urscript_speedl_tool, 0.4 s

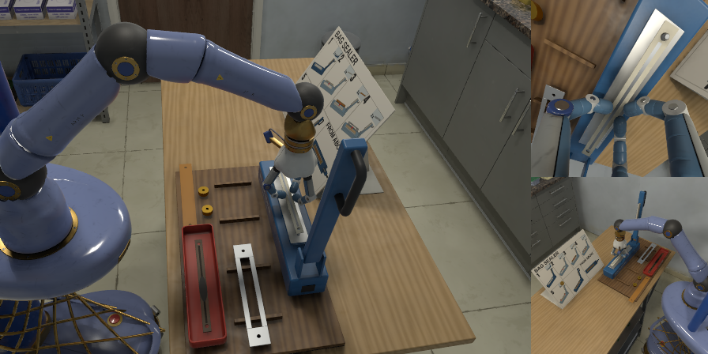R 105 722 713, 0 100 -1, 98 0 18, 16, tips 0 -19 133, 12 8 131, -12 8 131. Base. Camera 818, 4 68 73, 100 -7 0

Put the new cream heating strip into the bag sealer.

speedl(in_tool([0.000, 0.000, 0.006, 0.01, 0.02, 0.00]), a=5)
rq_move(254)
set_thumb([0.000, 0.000, 0.000])
set_index([0.000, 0.000, 0.000])
set_middle([0.000, 0.000, 0.000])
set_base([0.000, 0.000, 0.000])
